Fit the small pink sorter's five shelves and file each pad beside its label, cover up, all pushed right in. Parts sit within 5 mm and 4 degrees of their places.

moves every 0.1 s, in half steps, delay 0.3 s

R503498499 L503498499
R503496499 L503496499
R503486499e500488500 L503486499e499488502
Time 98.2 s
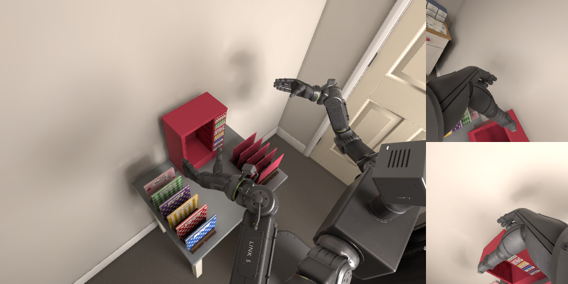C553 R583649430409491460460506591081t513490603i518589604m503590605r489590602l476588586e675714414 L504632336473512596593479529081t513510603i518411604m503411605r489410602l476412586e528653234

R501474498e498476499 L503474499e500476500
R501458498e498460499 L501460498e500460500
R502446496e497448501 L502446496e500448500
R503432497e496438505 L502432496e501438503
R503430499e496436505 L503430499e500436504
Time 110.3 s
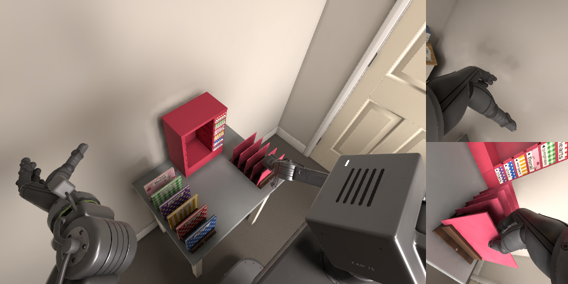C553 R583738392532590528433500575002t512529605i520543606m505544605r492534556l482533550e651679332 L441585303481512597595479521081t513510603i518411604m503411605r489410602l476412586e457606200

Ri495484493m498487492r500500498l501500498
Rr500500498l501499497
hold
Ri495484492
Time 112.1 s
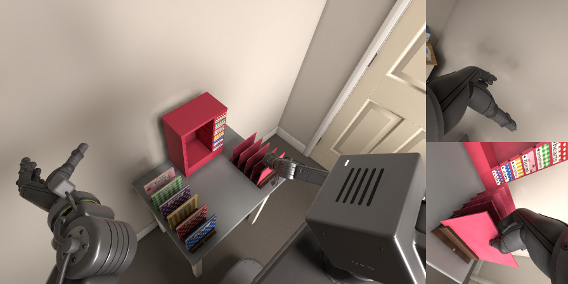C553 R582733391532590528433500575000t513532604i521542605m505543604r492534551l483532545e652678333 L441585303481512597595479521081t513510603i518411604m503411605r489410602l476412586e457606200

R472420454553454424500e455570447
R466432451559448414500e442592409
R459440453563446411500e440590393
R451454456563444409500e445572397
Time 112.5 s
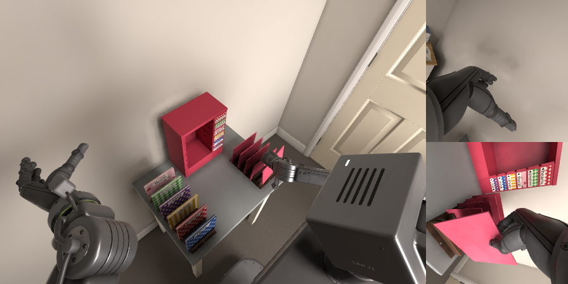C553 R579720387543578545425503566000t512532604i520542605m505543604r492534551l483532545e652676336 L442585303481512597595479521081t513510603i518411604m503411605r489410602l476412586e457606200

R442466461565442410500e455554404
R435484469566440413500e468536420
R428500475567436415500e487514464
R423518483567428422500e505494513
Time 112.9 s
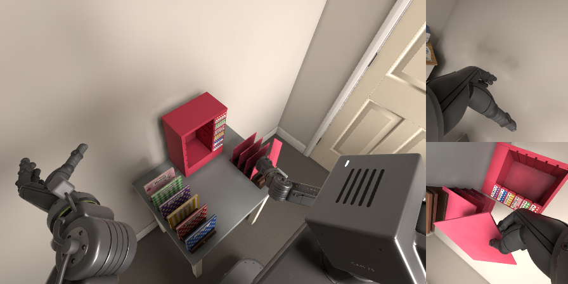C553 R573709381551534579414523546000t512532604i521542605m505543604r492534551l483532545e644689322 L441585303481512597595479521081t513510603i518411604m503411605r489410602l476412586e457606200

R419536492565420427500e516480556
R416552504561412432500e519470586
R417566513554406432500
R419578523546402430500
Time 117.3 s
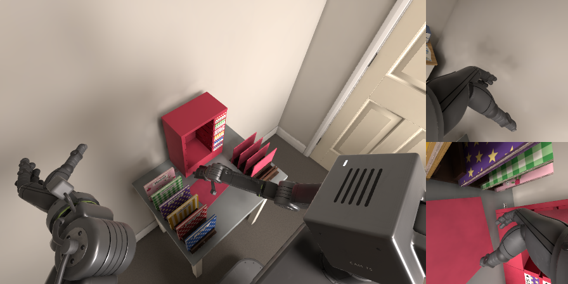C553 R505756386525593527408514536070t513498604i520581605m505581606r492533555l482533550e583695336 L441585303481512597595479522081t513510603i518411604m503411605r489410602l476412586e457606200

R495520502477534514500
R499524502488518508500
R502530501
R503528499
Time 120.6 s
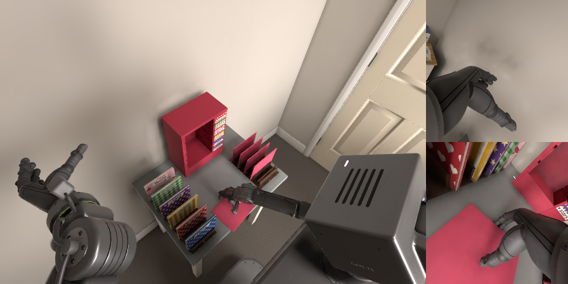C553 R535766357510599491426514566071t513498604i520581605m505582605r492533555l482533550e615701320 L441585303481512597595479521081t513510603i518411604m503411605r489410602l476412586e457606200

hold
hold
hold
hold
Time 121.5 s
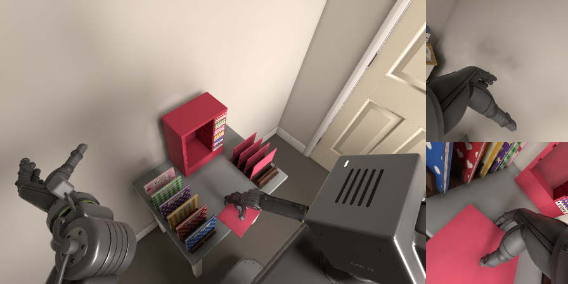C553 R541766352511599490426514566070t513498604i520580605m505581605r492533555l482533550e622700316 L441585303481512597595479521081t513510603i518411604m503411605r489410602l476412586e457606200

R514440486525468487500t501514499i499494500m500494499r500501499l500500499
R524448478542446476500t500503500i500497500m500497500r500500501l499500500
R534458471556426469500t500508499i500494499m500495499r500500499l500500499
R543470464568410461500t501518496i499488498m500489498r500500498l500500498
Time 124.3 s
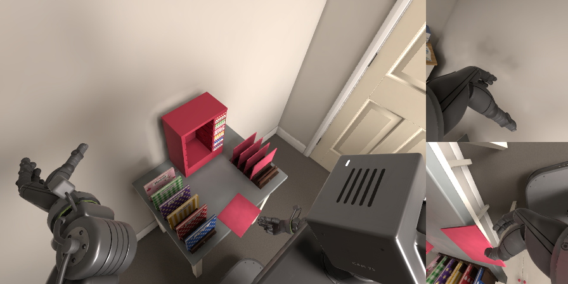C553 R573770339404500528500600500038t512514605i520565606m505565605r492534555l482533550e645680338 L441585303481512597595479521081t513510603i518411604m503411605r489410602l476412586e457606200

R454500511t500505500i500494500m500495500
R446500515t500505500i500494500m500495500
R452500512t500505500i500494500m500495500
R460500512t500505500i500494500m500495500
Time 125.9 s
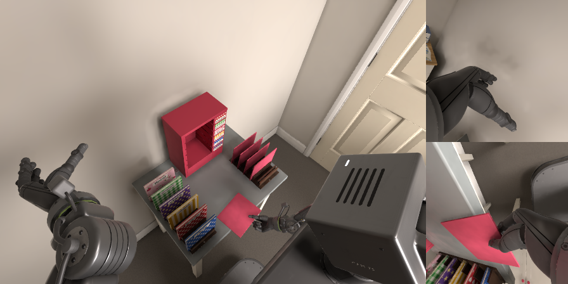C553 R561770342404500528500600500000t513531605i521542606m506543604r492534554l482533549e640684338 L441585303481512597595479521081t513510603i518411604m503411605r489410602l476412586e457606200

Rt505532482m499488493r500500498l500500498
hold
Rr500500498l500500498
hold
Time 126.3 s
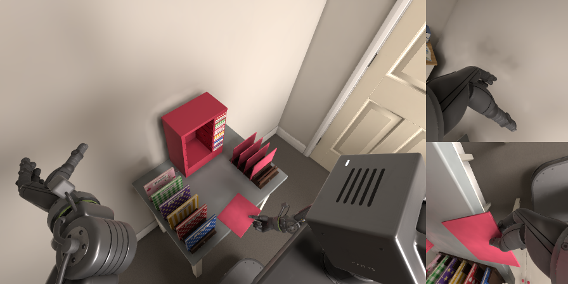C553 R561770342404500528500600500000t513533604i521544606m506544604r492534552l483534547e640684338 L441585303481512597595479521081t513510603i518411604m503411605r489410602l476412586e457606200

Rr500500498l501499500
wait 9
R501488498
R503476497
R508462492
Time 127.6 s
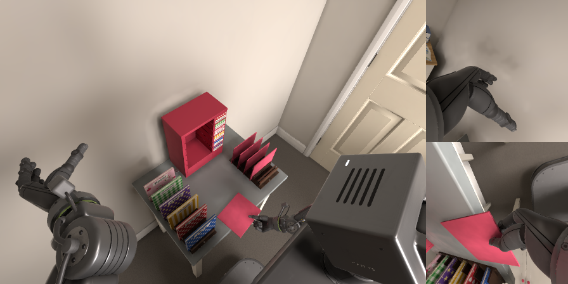C553 R561770342404500528500600499000t513533604i521544606m507544604r492533549l483532545e640684338 L441585303481512597595479521081t513510603i518411604m503411605r489410602l476412586e457606200

R512454488
R508448492e527470518
R500446506
R481446529502502501500
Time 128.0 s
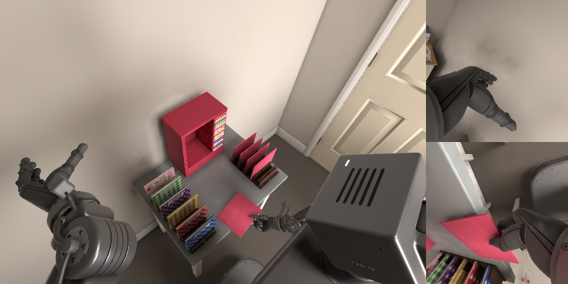C553 R561767342404500528500600500000t513533605i521543606m507544604r492533549l483532545e642683339 L441585303481512597595479521081t513510603i518411604m503411605r489410602l476412586e457606200

R465446553500502500500
R447446576
R436448593500504500500
R424450605
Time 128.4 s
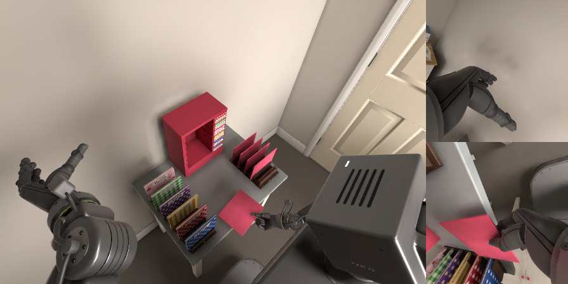C553 R561760343404500528500600500000t513533605i521543606m507544604r492533549l483532545e646678342 L441585303481512597595479521081t513510603i518411604m503411605r489410602l476412586e457606200

R419452613500504500500
R416454619500504500500
R415458621
R419462613501504498500
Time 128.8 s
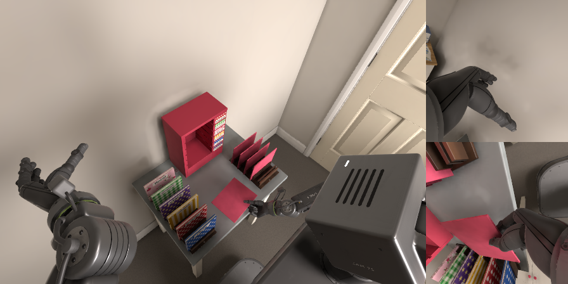C553 R552752356405501530501600500000t513533605i521543606m507544604r492533549l483532545e643675348 L441585303481512597595479521081t513510603i518411604m503411605r489410602l476412586e457606200

R424468605
R437474589
R449478570500502500500
R468484545
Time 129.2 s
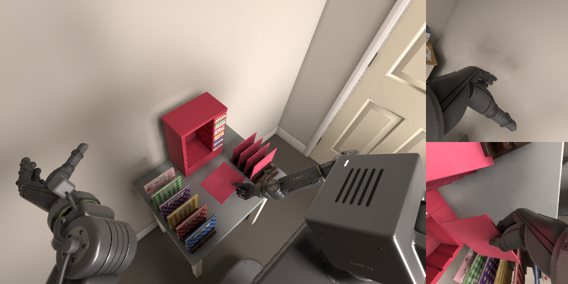C553 R538746374405501532501600500000t513533605i521543606m507544604r492533549l483532545e634673357 L441585303481512597595479522081t513510603i518411604m503411605r489410602l476412586e457606200

R484490524500502500500
hold
hold
hold
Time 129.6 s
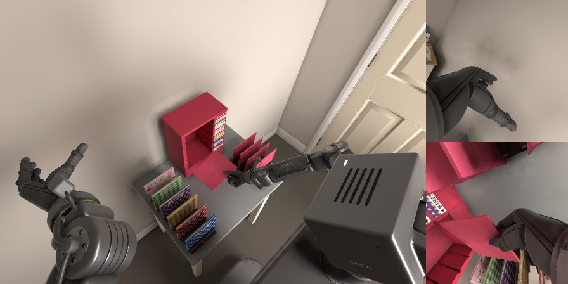C553 R529742386405501533501600500000t513533605i521543606m507544604r492533549l483532545e626670363 L441585303481512597595479521081t513510603i518411604m503411605r489410602l476412586e457606200

hold
R500500500497500503500
R500500500495500507500
R497502501491500511500
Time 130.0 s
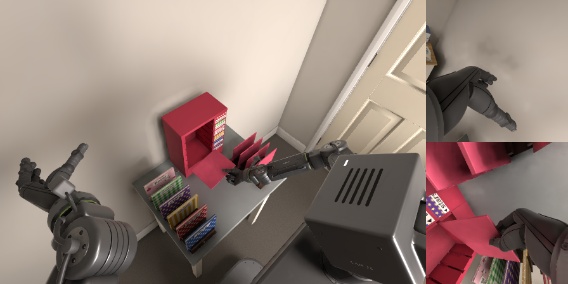C553 R529742388406502533502600499000t513533605i521543606m507544604r492533549l483532545e625670364 L441585303481512597595479521081t513510603i518411604m503411605r489410602l476412586e457606200

R497502503490500513500
R496502505492500514500
R495502507493500512500
R494502508
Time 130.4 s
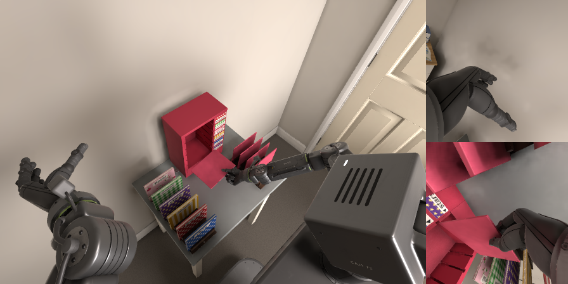C553 R528742388406500533498600496000t513533605i521543606m507544604r492533549l483532545e625671363 L441585303481512597595479521081t513510603i518411604m503411605r489410602l476412586e457606200

R494500510
R491500511
R490498513499500502500
R492498514
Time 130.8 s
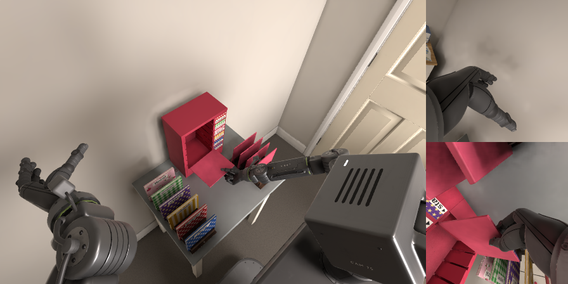C553 R527742389406496533493599492000t513533605i521543606m507544604r492533549l483532545e626675359 L441585303481512597595479521081t513510603i518411604m503411605r489410602l476412586e457606200

R496498516
R498498514
R497498514
R493498512500502500500
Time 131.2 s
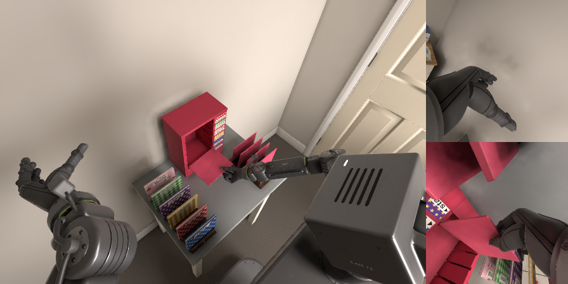C553 R526742391406495533492599492000t513533605i521543606m507544604r492533549l483532545e625676359 L441585303481512597595479521081t513510603i518411604m503411605r489410602l476412586e457606200

R485498509500504500500
R480498507500508500500
R476498505500510500500
R475498507500510500500
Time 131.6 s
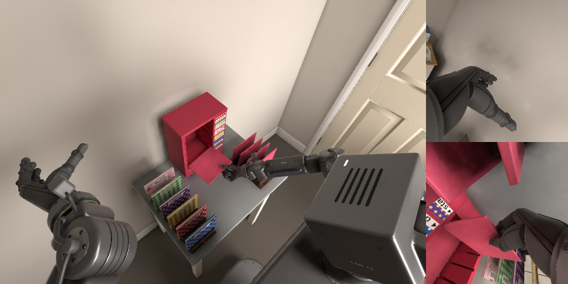C553 R525742394406495534492599492000t512533604i521543606m507544604r492533549l483532545e623676360 L441585303481512597595479521081t513510603i518411604m503411605r489410602l476412586e457606200

R477498508502508501500
R482498506500506500500
R490498502
R497498501500502500500
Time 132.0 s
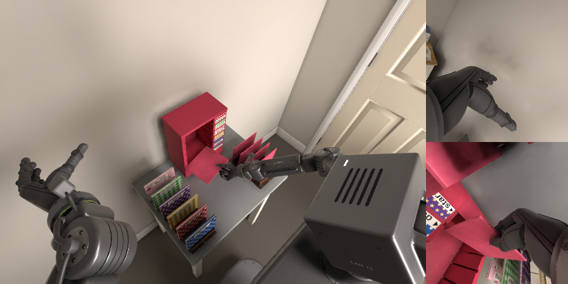C553 R521742395408495538492599492000t512533604i521543606m507545604r492533549l483532545e620676361 L441585303481512597595479521081t513510603i518411604m503411605r489410602l476412586e457606200

hold
hold
hold
R505500493
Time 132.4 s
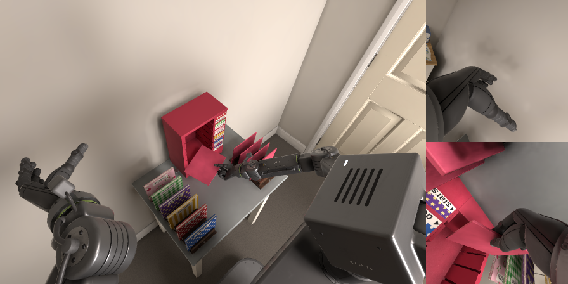C553 R519742396408495540491599492000t510534604i521542605m507546605r492533549l483532545e617676362 L441585303481512597595479521081t513510603i518411604m503411605r489410602l476412586e457606200

R509500489
R517498479
R524498473
R532498465t516520489i498494497
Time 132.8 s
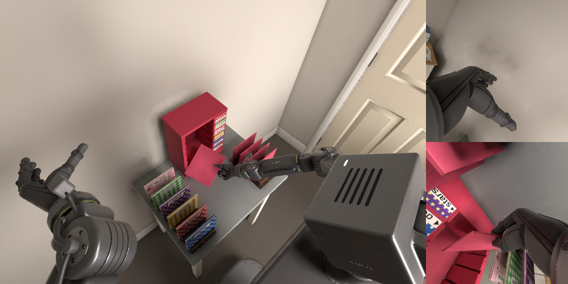C553 R519742395408495540491599493000t506536603i520539604m508547606r492533549l483532545e617676362 L441585303481512597595479521081t513510603i518411604m503411605r489410602l476412586e457606200

R533498462t518514493i499499499
R535498463t519513494
R532498464t519512495i501500500m495484491
R527498470t519511496
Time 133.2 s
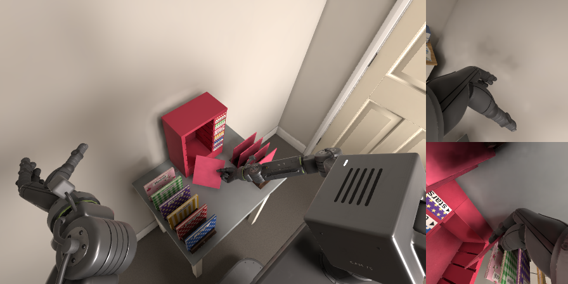C553 R523743391408495540492599492000t500545598i517533602m509548606r492533549l483532545e621676361 L441585303481512597595479521081t513510603i518411604m503411605r489410602l476412586e457606200

R520498478t519509497i501500501
R513500484499502502500
R506498492498504504500i499498499
R502500494496510505500t518511496
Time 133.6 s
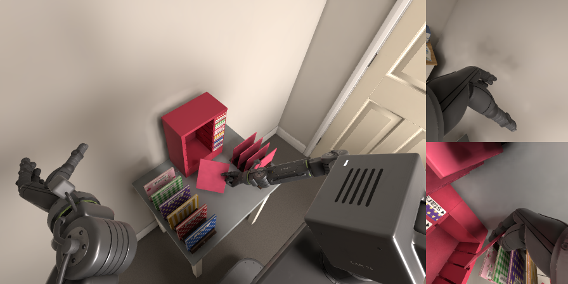C553 R528742386408495540492599493000t501544599i518535603m509548606r492533549l483532545e626676358 L441585303481512597595479521081t513510603i518411604m503411605r489410602l476412586e457606200

R497500497493514506500
R495500496491520507500
R495498496488524508500
R495498496488528508500
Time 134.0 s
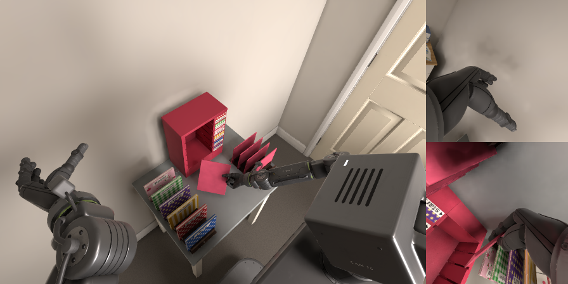C553 R529743385410494543490599492000t501543599i518535603m509548606r492533549l483532545e628677357 L441585303481512597595479521081t513510603i518411604m503411605r489410602l476412586e457606200

R493498497487528510500
R493498497487528510500
R493498497487528510500
R493498497488526508500
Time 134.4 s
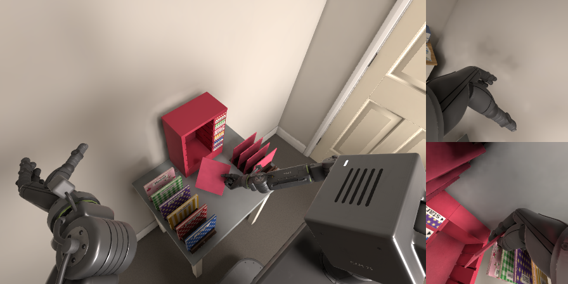C553 R528743385416494554485598487000t501543599i518535603m509548606r492533549l483532545e627679355 L441585303481512597595479521081t513510603i518411604m503411605r489410602l476412586e457606200

R493498495489522506500
R495498496491518505500
R497498497494512504500
R498498499497508503500
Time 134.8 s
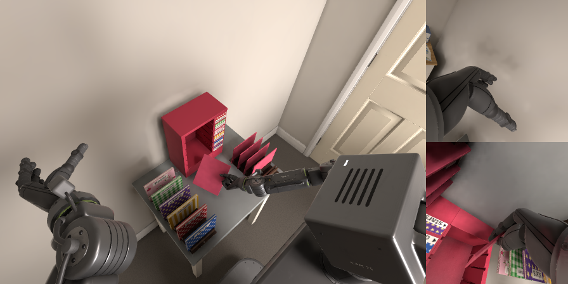C553 R527742385425494566478596483000t501543599i518535603m509548606r492533549l483532545e626682352 L441585303481512597595479521081t513510603i518411604m503411605r489410602l476412586e457606200

hold
hold
hold
R516502483493504506500
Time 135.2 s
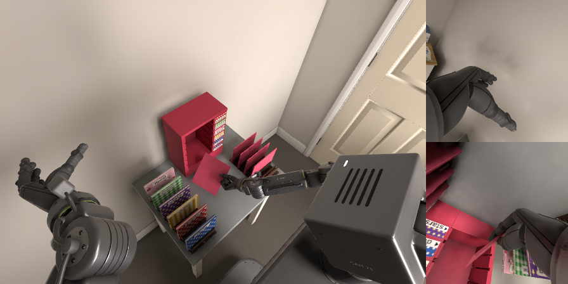C553 R526742385430495571475595482000t501543599i518535603m509548606r492533549l483532545e625684351 L441585303481512597595479521081t513510603i518411604m503411605r489410602l476412586e457606200

R530506465486510512500
R550514441475516518500
R566520423469520522500
R579526409463526528500e567512426
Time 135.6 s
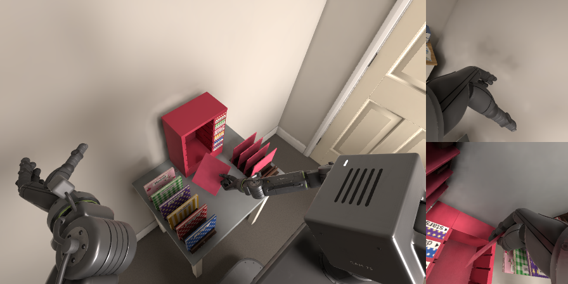C553 R527743384431496572474594480000t501543599i518535603m509548606r492533549l483532545e625684351 L441585303481512597595479521081t513510603i518411604m503411605r489410602l476412586e457606200

R587532400458528533500
R592538393457532536500
R595542390454532537500
R592548393456534538500
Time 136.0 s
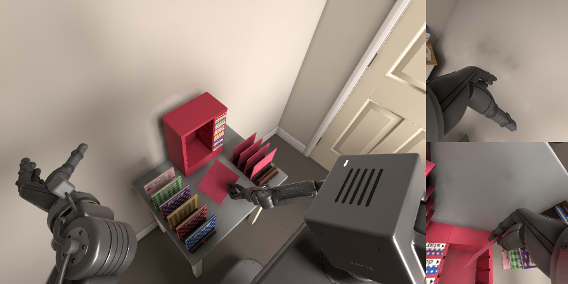C553 R537746373440501580460586469000t501543599i518535603m509548606r492533549l483532545e633686343 L441585303481512597595479521081t513510603i518411604m503411605r489410602l476412586e457606200

R587552400459534537500e545504376
R577558413462534534500
R565560427467530532500
R546564447473526528500
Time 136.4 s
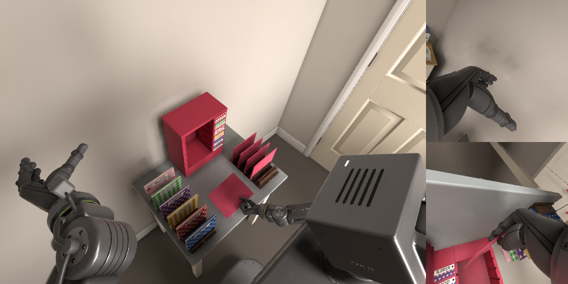C553 R552753357453511588439567458000t501543599i518535603m509548606r492533549l483532545e644688325 L441585303481512597595479521081t513510603i518411604m503411605r489410602l476412586e457606200

R528564464482522523500
R515552480489516515500
R506538490
R504524495
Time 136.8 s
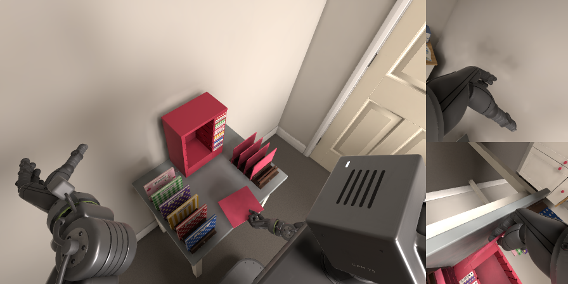C553 R562763346465520592423549460000t501543599i518535603m509548606r492533549l483532545e647689313 L441585303481512597595479521081t513510603i518411604m503411605r489410602l476412586e457606200

R503516499
hold
hold
hold
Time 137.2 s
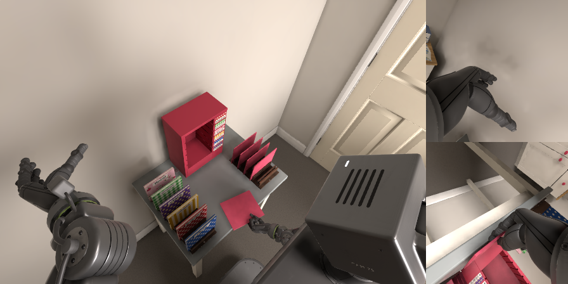C553 R563769344469521593418544463000t501543599i518535603m509548606r492533549l483532545e643691312 L441585303481512597595479521081t513510603i518411604m503411605r489410602l476412586e457606200

hold
R501500498502500494500t509506499i500499500m497491496
R501500498505500487500t500501500i500499500m500499500
R501500498511500472500t500499500i500501500m500501500
R501498498519500460500t501498500i500502500m500502499
